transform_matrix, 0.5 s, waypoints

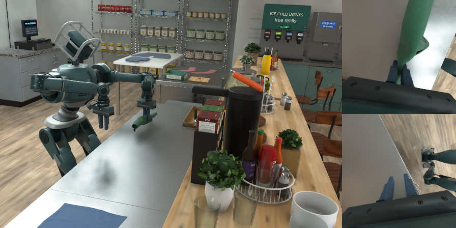R 440 -233 109, 0 1 -100, -100 1 0, 26. L 493 108 69, 0 1 -100, -99 -12 0, 9. Base. Camera 1518 -1496 749, -45 84 -32, 87 48 4
right matrix: -0.010 -1.000 -0.001 0.440 -1.000 0.010 0.008 -0.233 -0.008 0.001 -1.000 0.109; gripper: 0.026
left matrix: 0.123 -0.992 0.002 0.493 -0.992 -0.123 0.011 0.108 -0.010 -0.003 -1.000 0.069; gripper: 0.009
base: 0.000 0.000 0.000

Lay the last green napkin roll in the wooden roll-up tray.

right matrix: -0.010 -1.000 -0.001 0.440 -1.000 0.010 0.007 -0.233 -0.007 0.001 -1.000 0.110
left matrix: 0.601 -0.798 0.042 0.514 -0.799 -0.601 0.019 0.165 0.010 -0.045 -0.999 0.125; gripper: 0.007
